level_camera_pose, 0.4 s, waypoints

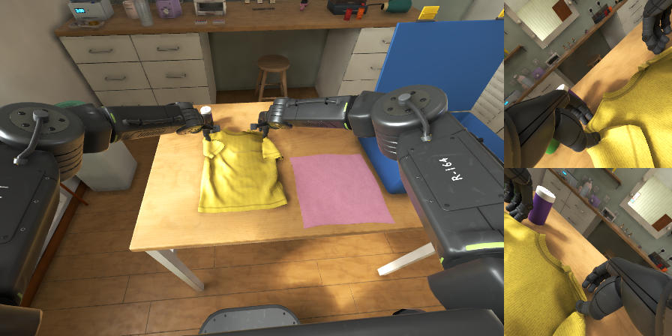R 40 519 573, -7 99 9, -19 -11 98, 22, tips 12 22 104, 18 56 105, 3 57 105, -10 57 102, -23 59 92. L -151 519 558, 6 99 10, -5 10 -99, 22, tips 12 -22 104, 18 -56 105, 3 -57 105, -11 -57 102, -24 -58 92. Base. Camera 541, 0 79 62, 100 0 0
R510630393493599509481489598022t500500500i500500500m500500500r500500500l500500500 L462630389506599510495510401022t500500500i500500500m500500500r500500500l500500500 B500500500

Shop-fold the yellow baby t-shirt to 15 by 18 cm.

R515610383491599506454491588022i500501500m500501500r500501500 L459610379507599507468509406022t500501500i500499500m500499500r500499500l500499500
